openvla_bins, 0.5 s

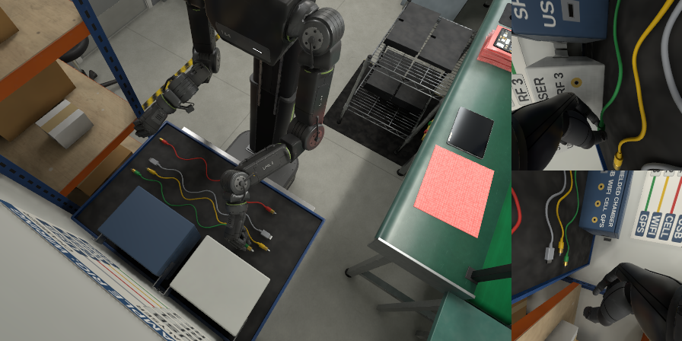R -370 -134 968, -82 12 56, -17 89 -43, 13, tips 13 22 105, 13 57 106, 5 37 63, -8 34 56, -18 33 50. L -30 225 921, 55 72 43, 63 -69 35, 1, tips 12 -31 105, 13 -50 106, 5 -37 56, -8 -34 51, -17 -33 46. Base. Camera 958, 3 -43 -90

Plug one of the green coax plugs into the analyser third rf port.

128 128 128 128 128 128 40 128 128 128 128 128 128 128 128 128 128 128 128 128 128 128 123 111 125 132 157 193 0 129 123 125 129 133 125 128 128 126 128 127 126 128 127 126 128 128 128
